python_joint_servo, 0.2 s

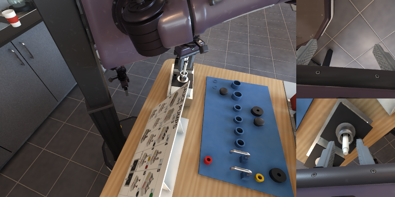R joints 109 22 -114 131 -66 3 99, 302 -61 996, 0 0 -100, -99 -12 0, 41. L joints -38 4 16 68 -15 -31 -3, 60 330 543, 0 0 -100, 0 100 0, 110. Torso joints 810. Base. Camera -48 -532 1478, 20 59 -78, 93 -36 -3
right.servo_j([1.904, 0.380, -1.996, 2.282, -1.149, 0.048, 1.723])
right.gripper.move(0.041)
left.servo_j([-0.666, 0.063, 0.280, 1.191, -0.257, -0.540, -0.052])
left.gripper.move(0.110)
torso.move(0.810)
base.move(0.000, 0.000, 0.000)

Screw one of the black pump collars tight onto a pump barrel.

right.servo_j([1.905, 0.382, -1.995, 2.283, -1.151, 0.051, 1.723])
right.gripper.move(0.068)
